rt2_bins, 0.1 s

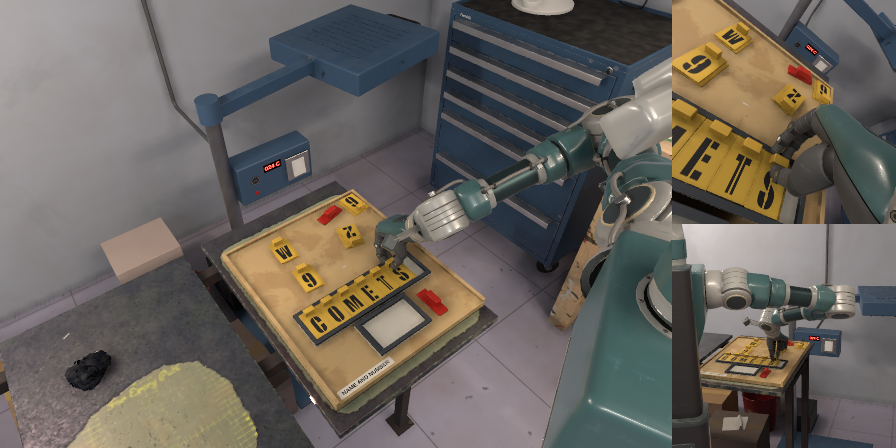R 440 -313 44, 3 4 -100, 90 -44 1, 11, tips 14 32 124, 24 58 126, 6 59 125, -10 43 56, -22 42 51. Camera 172 328 808, 38 -62 -69, -87 -50 -4

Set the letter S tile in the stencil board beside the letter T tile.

0 128 128 134 128 128 128 187 129 122 128 128 135 128 128 135 128 128 128 131 128 127 129
